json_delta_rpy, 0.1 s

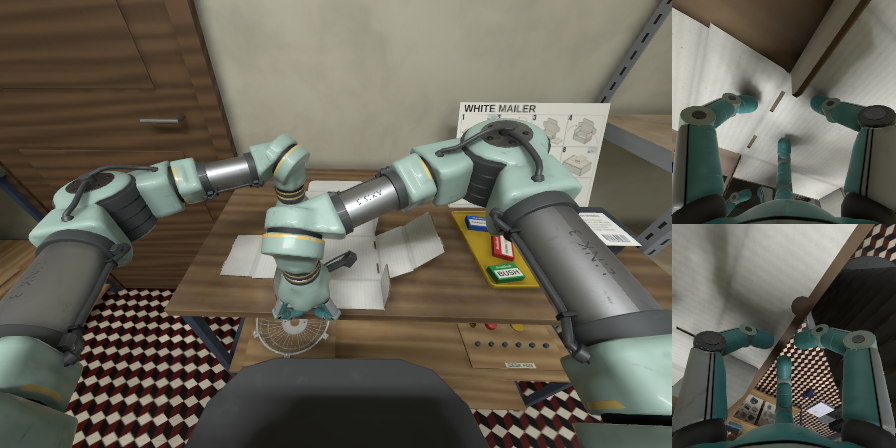R 366 56 13, 12 0 -99, -99 1 -12, 25, tips 0 -21 133, 18 10 132, -18 10 133. L 543 100 14, 1 0 -100, 87 -50 1, 66, tips 0 41 143, 35 -21 143, -35 -20 143. Base. Head 1 42. Camera 106 0 474, 75 1 -67, 1 -100 0

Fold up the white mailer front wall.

{"right": {"position": {"x": 1.5, "y": 0.1, "z": -1.9}, "grip": 0.15, "thumb": {"thumb_x": 0.0, "thumb_y": 0.9, "thumb_z": -0.2}, "index": {"index_x": -1.2, "index_y": -0.4, "index_z": -0.3}, "middle": {"middle_x": 1.2, "middle_y": -0.9, "middle_z": -0.3}}, "left": {"grip": 0.56, "index": {"index_x": 0.7, "index_y": 0.9, "index_z": -0.1}}}
